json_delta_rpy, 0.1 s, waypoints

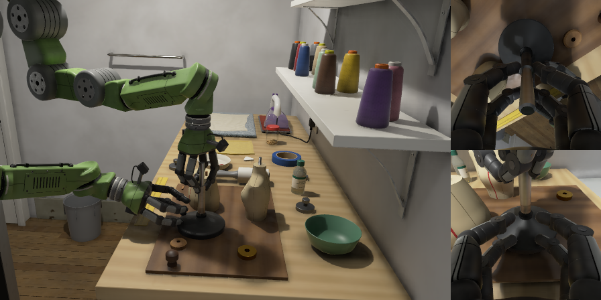R 465 -86 957, 94 -16 -29, -17 -99 0, 25, tips 18 -21 146, 18 21 147, -18 21 147, -18 -21 147. L 504 -81 1025, 0 0 -100, -76 -65 0, 12, tips 19 14 146, 18 -14 146, -18 -5 142, -18 6 142. Base. Camera 460 -918 1410, 13 94 -33, 99 -12 4

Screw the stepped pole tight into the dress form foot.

{"right": {"position": {"x": 0.0, "y": -0.6, "z": -2.4}, "rotation": {"roll": 0.1, "pitch": 0.1, "yaw": -0.1}, "thumb": {"thumb_x": 0.0, "thumb_y": 0.4, "thumb_z": 0.3}, "index": {"index_x": 0.0, "index_y": -0.5, "index_z": -0.6}, "middle": {"middle_x": 0.0, "middle_y": 3.0, "middle_z": 0.0}, "ring": {"ring_x": 0.0, "ring_y": 1.0, "ring_z": 0.2}}, "left": {"position": {"x": 17.5, "y": 4.0, "z": 0.2}, "rotation": {"roll": -0.2, "pitch": -0.3, "yaw": -53.7}, "grip": 0.00, "thumb": {"thumb_x": -0.2, "thumb_y": -17.5, "thumb_z": -8.6}, "index": {"index_x": 0.0, "index_y": 26.0, "index_z": -13.0}, "middle": {"middle_x": 0.0, "middle_y": 16.0, "middle_z": -9.0}, "ring": {"ring_x": 0.0, "ring_y": -15.9, "ring_z": -8.0}}, "base": {"forward": 0.4, "left": 0.6, "turn_left": 0.0}}
